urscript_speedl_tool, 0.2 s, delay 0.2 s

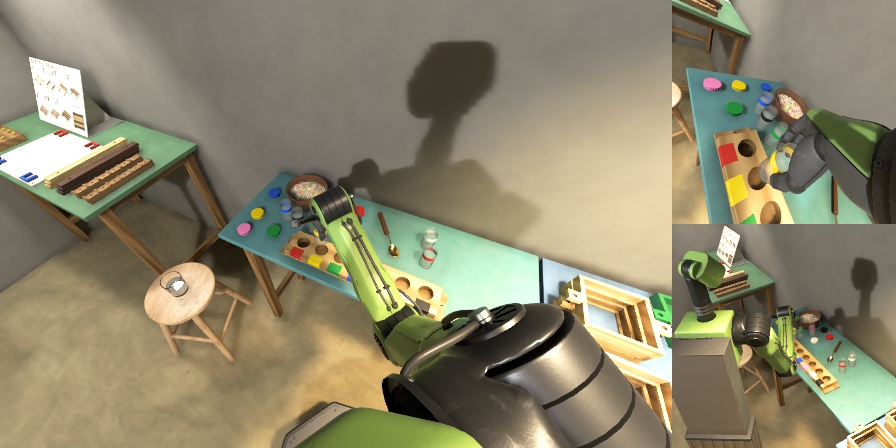R -45 573 477, 0 100 0, -23 0 97, 32, tips 15 21 125, 24 68 125, 6 69 125, -10 43 56. Base. Head -30 49. Camera 702, 0 75 66, 100 0 0

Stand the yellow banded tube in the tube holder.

speedl(in_tool([0.002, 0.003, 0.012, 0.00, 0.00, 0.00]), a=5)
rq_move(209)
set_thumb([0.000, 0.000, 0.000])
set_index([0.000, 0.000, 0.000])
set_middle([0.000, 0.000, 0.000])
set_ring([0.000, 0.000, 0.000])
set_base([0.000, 0.000, 0.00])
set_head([0.00, 0.00])
